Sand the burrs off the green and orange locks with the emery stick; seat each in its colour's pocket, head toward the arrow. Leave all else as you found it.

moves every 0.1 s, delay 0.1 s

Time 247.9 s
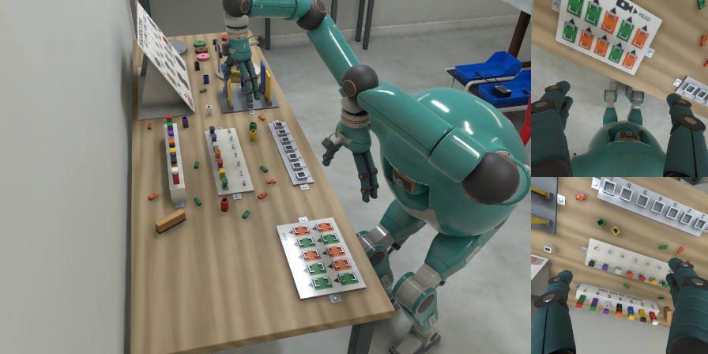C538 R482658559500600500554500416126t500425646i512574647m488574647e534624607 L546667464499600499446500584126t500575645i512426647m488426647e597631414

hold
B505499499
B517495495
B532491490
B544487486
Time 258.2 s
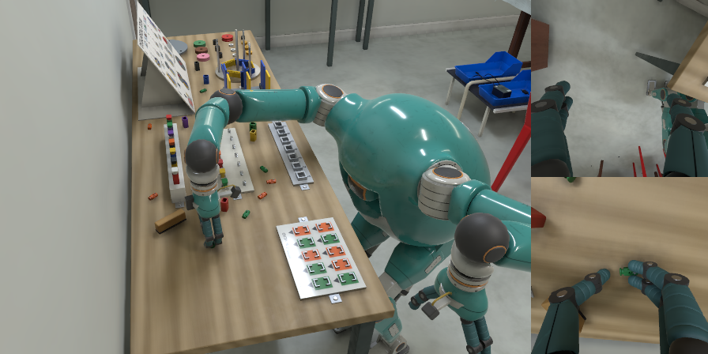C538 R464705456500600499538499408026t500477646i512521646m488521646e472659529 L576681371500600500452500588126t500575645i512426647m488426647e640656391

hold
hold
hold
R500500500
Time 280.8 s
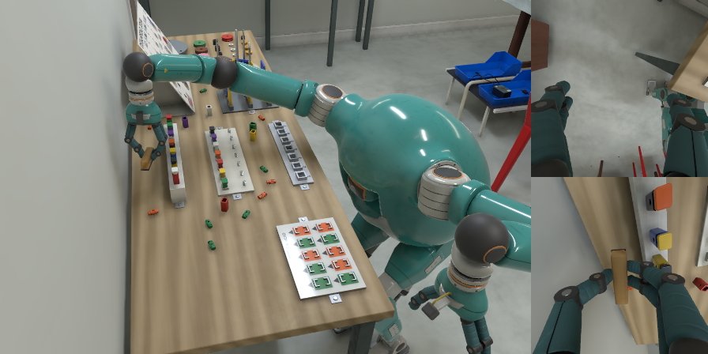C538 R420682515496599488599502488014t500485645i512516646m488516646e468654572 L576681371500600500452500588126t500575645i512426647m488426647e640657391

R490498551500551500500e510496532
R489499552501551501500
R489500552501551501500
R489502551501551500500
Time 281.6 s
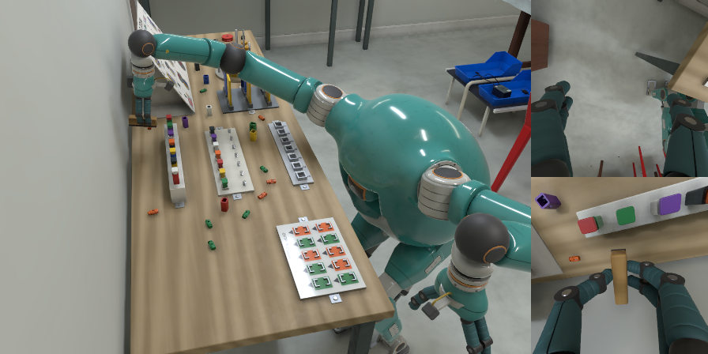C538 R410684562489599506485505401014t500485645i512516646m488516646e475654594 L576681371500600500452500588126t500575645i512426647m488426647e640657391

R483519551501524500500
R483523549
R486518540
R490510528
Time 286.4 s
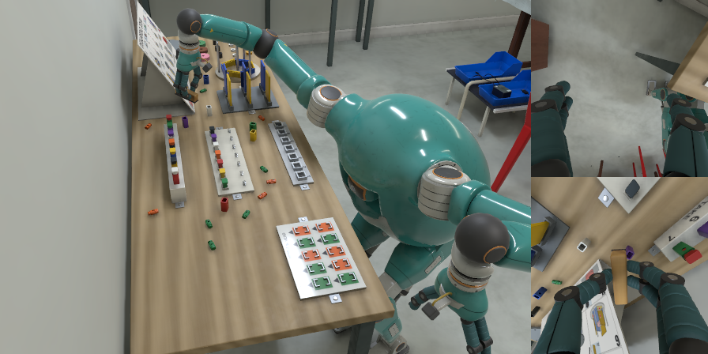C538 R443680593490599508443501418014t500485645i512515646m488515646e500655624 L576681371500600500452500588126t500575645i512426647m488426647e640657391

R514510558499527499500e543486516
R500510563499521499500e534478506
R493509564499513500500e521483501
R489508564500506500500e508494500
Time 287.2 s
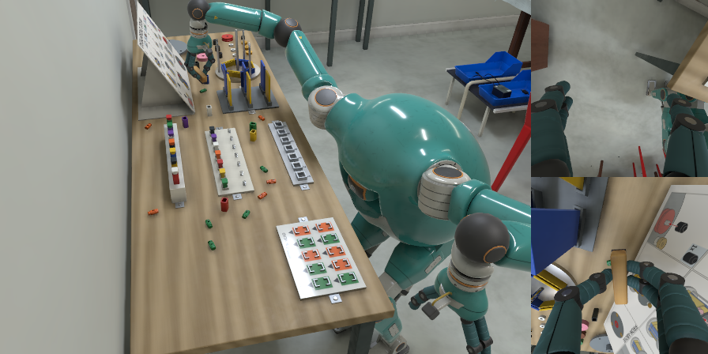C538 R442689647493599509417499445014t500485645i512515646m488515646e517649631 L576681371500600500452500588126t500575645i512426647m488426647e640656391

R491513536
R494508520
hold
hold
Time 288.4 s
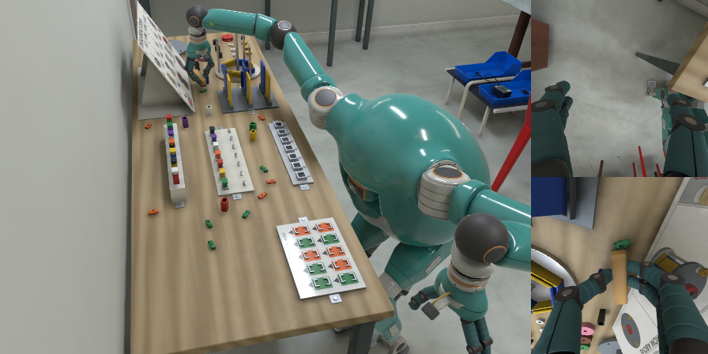C538 R441698655495599512412502452014t500485645i512515646m488515646e515650631 L576681371500600500452500588126t500575645i512426647m488426647e640656391

R501505497
R503503493t500525488i500480493
R506504487
R508504484
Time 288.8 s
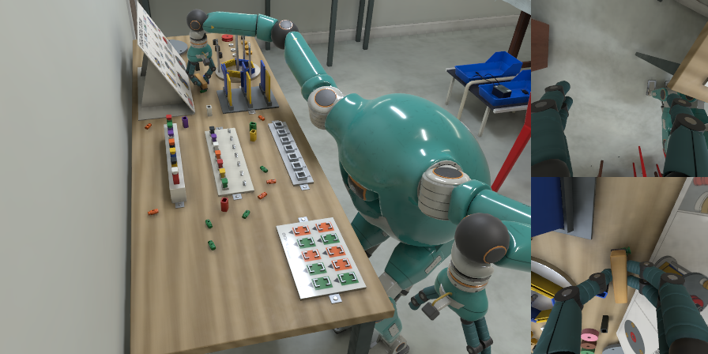C538 R442700652496599512411502455014t500485645i512515646m488516646e516650631 L576681371500600500452500588126t500575645i512426647m488426647e640656391

R508505483
R508505483
R508505484
R505503490
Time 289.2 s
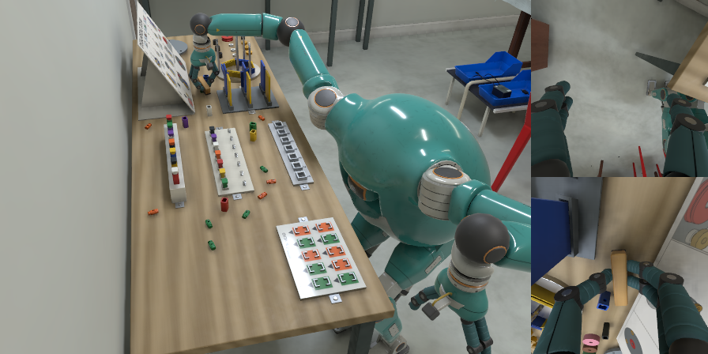C538 R446701645496599512411502455014t500485645i512515647m488515646e521648632 L576682371500600500452500588126t500575645i512426647m488426647e640656391

hold
hold
hold
hold
R499490498 L496500505
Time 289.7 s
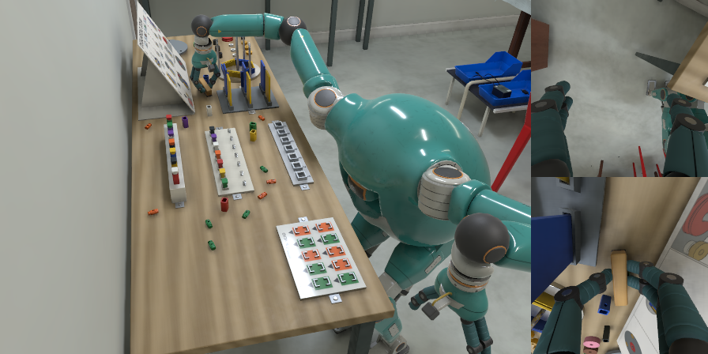C538 R447701643497599512411502455014t500485645i512515647m488515646e522647633 L576681371500600500452500588126t500575645i512426647m488426647e640656391

R499478495i500479491 L492500511
R499469484500500501500 L489500516
R499466471e494498497 L488500519
R501472455e493500498 L486500520
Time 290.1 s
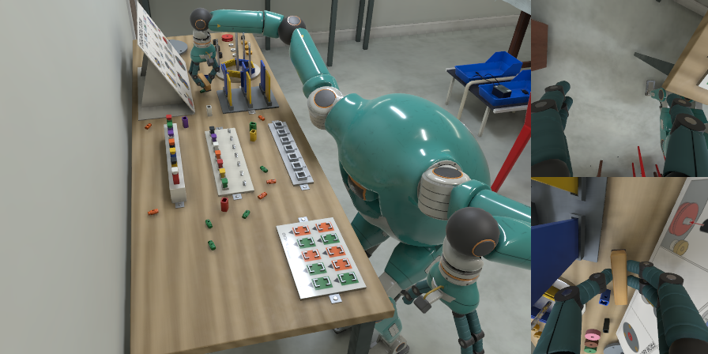C538 R446693640496599512411502454014t500484645i512515647m488515646e522646632 L573681375500600500452500588126t500575645i512426647m488426647e638656390

R503482446500497500500e495495496 L485500521
R506491452498479499500e501493497 L486500521
R507497463497461498500e505499501 L486501520
R508499470497452498500e506503504 L486500521
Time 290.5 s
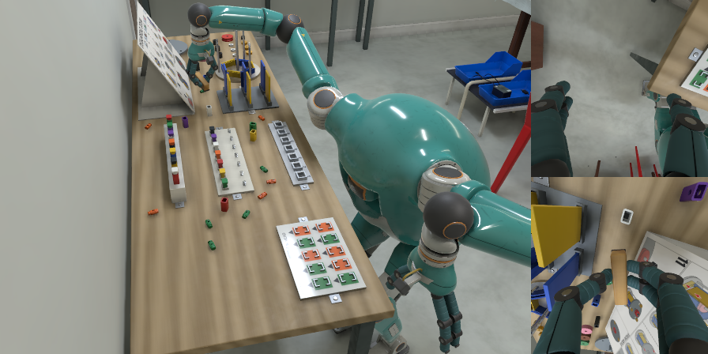C538 R448684620495599511417502444014t500485645i512515647m488515646e520645631 L567681384500600500452501588126t500575645i512426647m488426647e634655388

R510500472497450498500e504505504 L486500521
R513501472498449497500e503507504 L486500520
R515501473498450497500e501507503 L486500520
R516501474499450497500e498506502 L488500517
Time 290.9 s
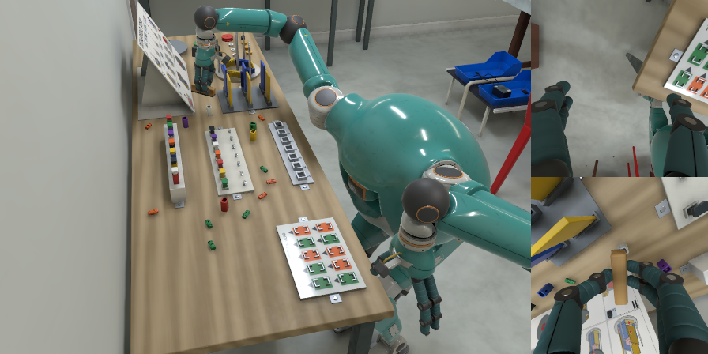C538 R452684607492600503476501403014t500485645i512515647m488515646e522647632 L561682393500600500452501588126t500575645i512426647m488426647e628654386

R517501474500450496500e497506502 L491500513
R518501474501449496500e497506502 L495500507
R518501476501451497500e495506501
R516501480501458498500e495506501 L500500500
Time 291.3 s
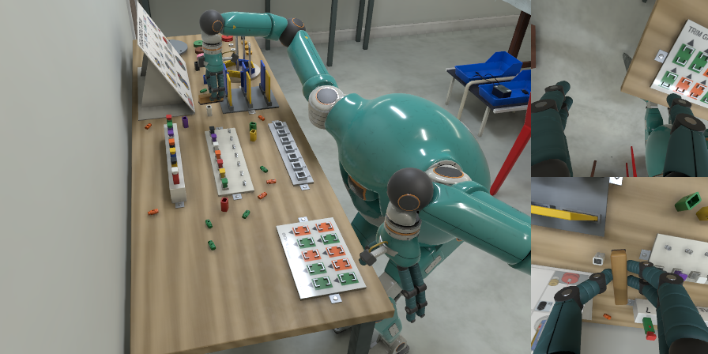C538 R459685596497600498549500413014t500485645i512515647m488515646e522649633 L557681398500600500452500588126t500575645i512426647m488426647e624654385

R513501485501467498500
R507501492501482499500
R502500497500494499500
hold
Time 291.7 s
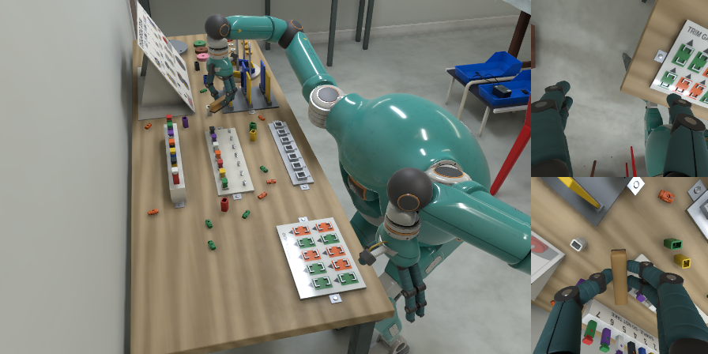C538 R465685589500600499584500445014t500485645i512515647m488515646e520651633 L557682399500600500452500588126t500575645i512426647m488426647e624654385

hold
hold
B500503497
B501508493
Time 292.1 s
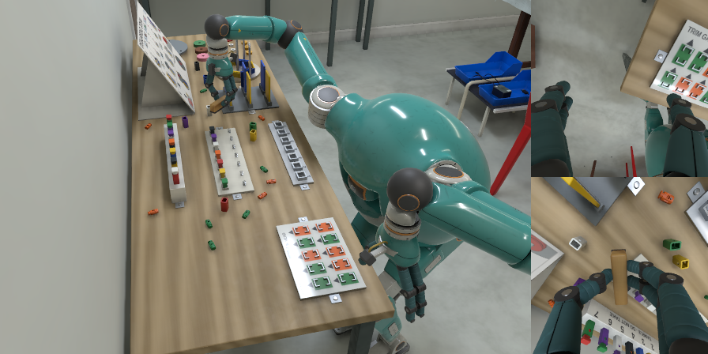C538 R465685589500600499584499446014t500485645i512515647m488515646e520651633 L557681398500600500452500588126t500575645i512426647m488426647e624654385

B502514488
B503519483
B504524479
B505528476
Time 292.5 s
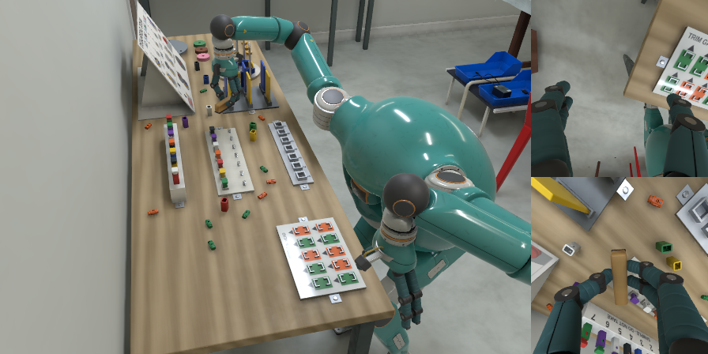C538 R471685588500600499581499442014t500485645i512515647m488515646e528651629 L554681393500600500456500590126t500575645i512426647m488426647e620654376

B506531472
B506533470
B506535468
B507536467
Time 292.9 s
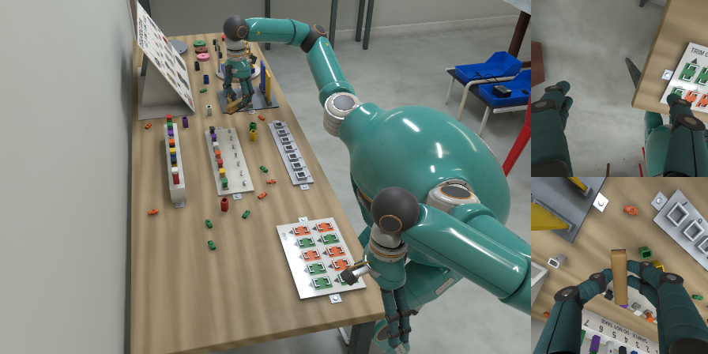C538 R480685586500600499577499436014t500485645i512515647m488515646e538651624 L548681385500600500463500593126t500575645i512426647m488426647e613654365

B507536467
B507535469
B506533471
B505531473
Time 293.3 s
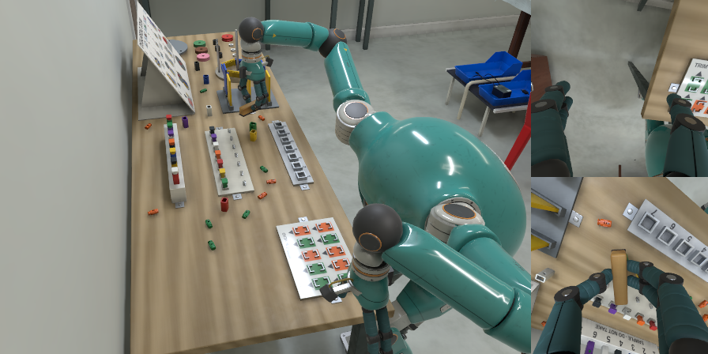C538 R491685582500600499570499429014t500485645i512515647m488515646e553651614 L539682376500600500473500596126t500575645i512426647m488426647e602654349

Ri500478490m500481492 B504527475
B504523479
B503518484
B502513488
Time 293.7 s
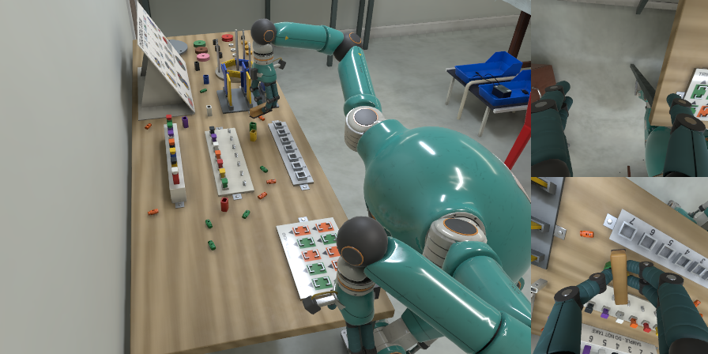C538 R500685578500600499564499424014t500484645i512515647m488515646e565651604 L532682369500600500480500598126t500575645i512426647m488426647e592654336

B501507493
hold
hold
hold
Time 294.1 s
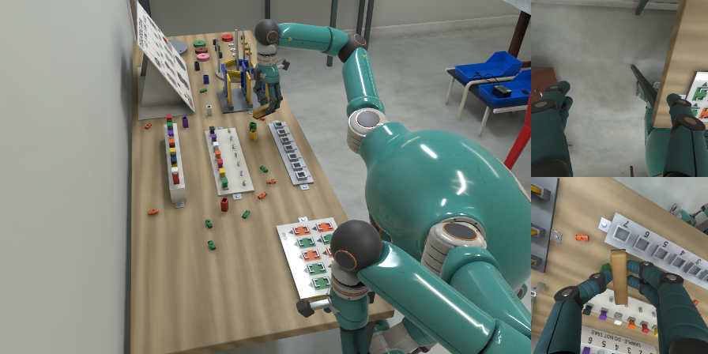C538 R501685578500600499564499423014t500484645i512515647m488515646e567651603 L531681368500600500481500598126t500575645i512426647m488426647e590654335

hold
hold
R501501503500488500500
R502502507499475501500
R503503510499465501500
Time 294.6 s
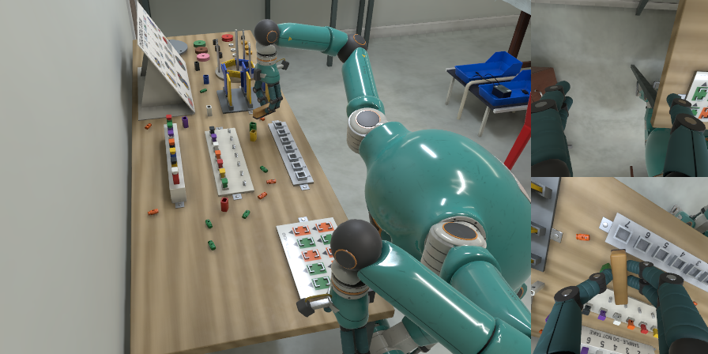C538 R501686578500600499569499427014t500484645i512515647m488515646e567651603 L531682368500600500481500598126t500575645i512426647m488426647e590654335

R504504511499458501500e507508503
R504504512498454500500e505510503
R504504513498453500500e504508502
R504505513498453500500e504507502
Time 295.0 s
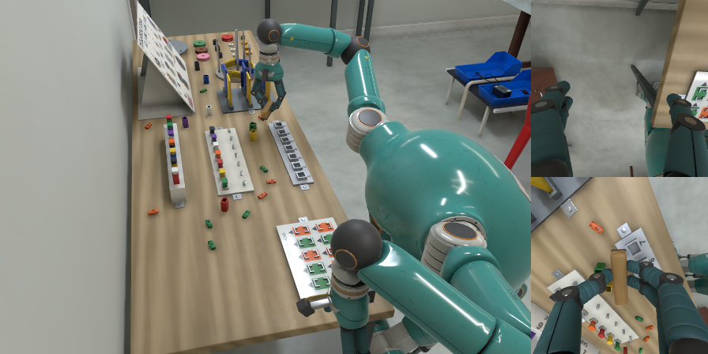C538 R503687583500600496597499478014t500484645i512515647m488515646e570654604 L531682368500600500481500598126t500575645i512426647m488426647e590654335

R504505512498453499500e504499500
R504506512498453499500e503497499
R504506512498452499500e503494498
R503506512499452499500e501496499
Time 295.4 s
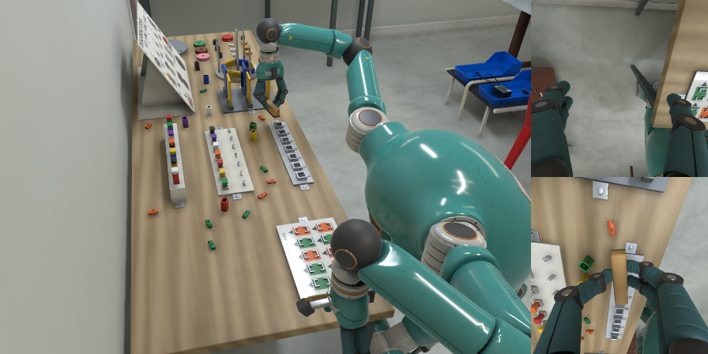C538 R505690589504600493585500553014t500484645i512515647m488516646e572654604 L531682368500600500481500598126t500575645i512426647m488426647e590654335

R503506512499453498500e501494498
R504507512499453498500
R504507511499454498500
R503505510500460498500e501495498
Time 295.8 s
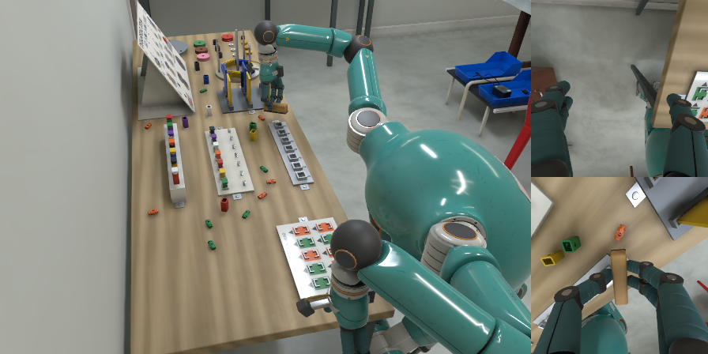C538 R506692593509599496539500592014t500484645i512515647m488516646e572652603 L531682368500600500481500598126t500575645i512426647m488426647e590654335

R502504507500469498500
R502502504500483499500
hold
R500500500500499500500
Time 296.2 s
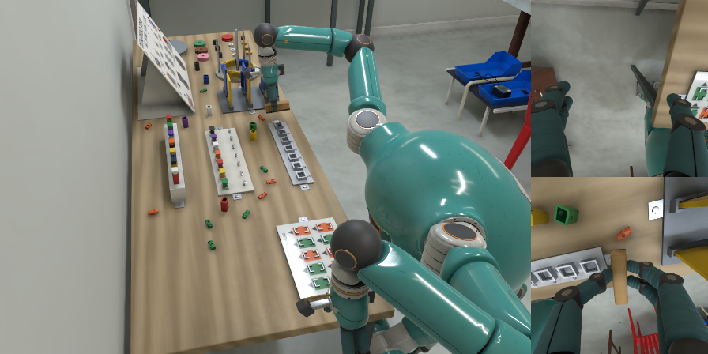C538 R507694596512599500495500600014t500484645i512515647m488516646e573651603 L531682368500600500481500598126t500575645i512426647m488426647e590654335

hold
hold
R499502500
R492511500500500502500
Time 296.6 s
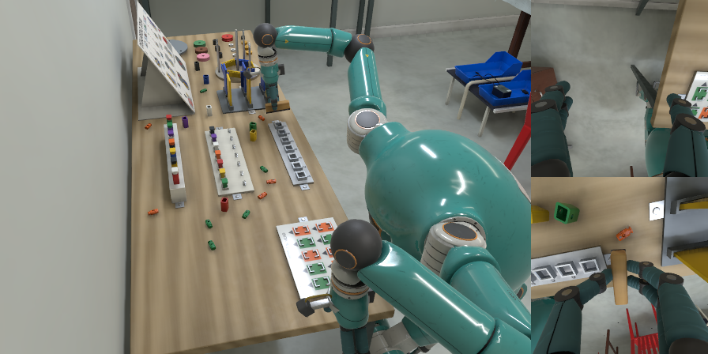C538 R507694596512599500494500600014t500484645i512515647m488516646e573651603 L531681368500600500481500598126t500575645i512426647m488426647e590654335

R485519500499500503500
R488515500
R494507500500500501500
R492503499
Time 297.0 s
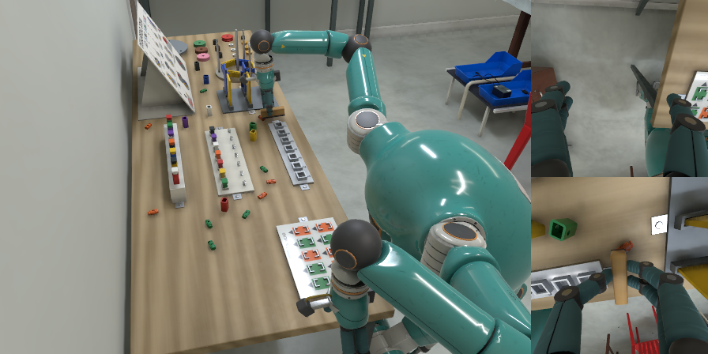C538 R503700597510600499494501600014t500484645i512515647m488516646e571651603 L531682368500600500481500598126t500575645i512426647m488426647e590654335

R486504499
R482504499
R481504499
R481504499
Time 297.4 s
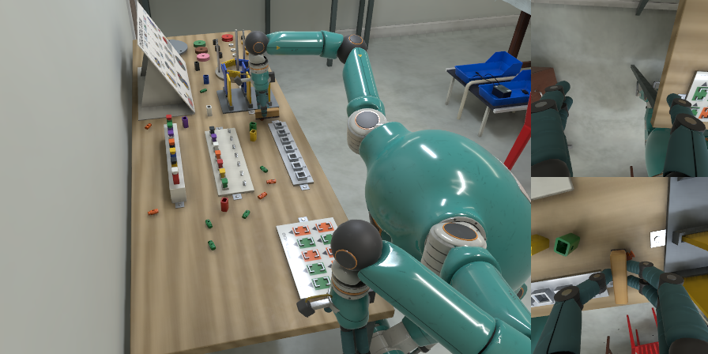C538 R498700596509600500494501600014t500484645i512515647m488515646e566652603 L531682368500600500481500598126t500575645i512426647m488426647e590654335

R483504499
R489503500
hold
hold
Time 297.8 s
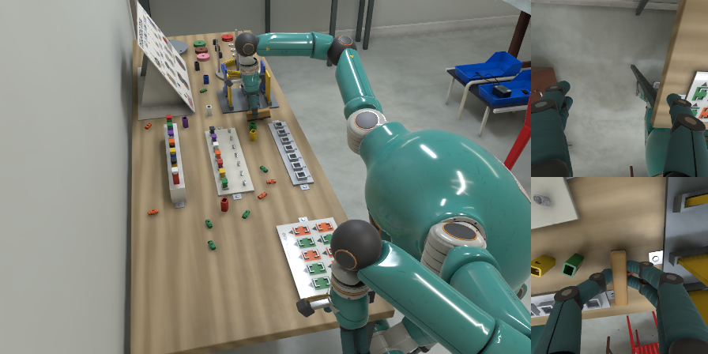C538 R491701596509600500494501600014t500484646i512515647m488515646e559652603 L531682368500600500481500598126t500575645i512426647m488426647e590654335

hold
hold
hold
hold
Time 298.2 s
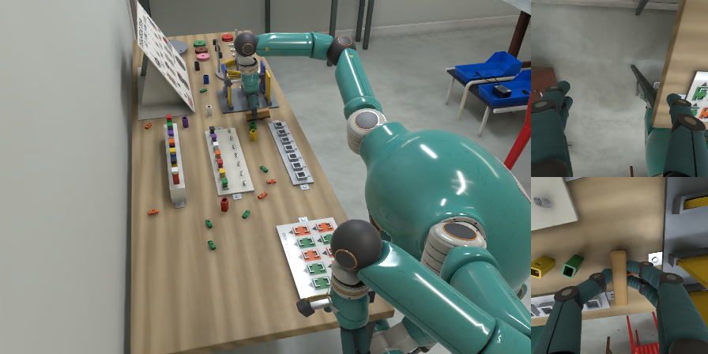C538 R491701596509600500494501600014t500484646i512515647m488515646e559652603 L531682368500600500481500598126t500575645i512426647m488426647e590654335

hold
hold
hold
hold
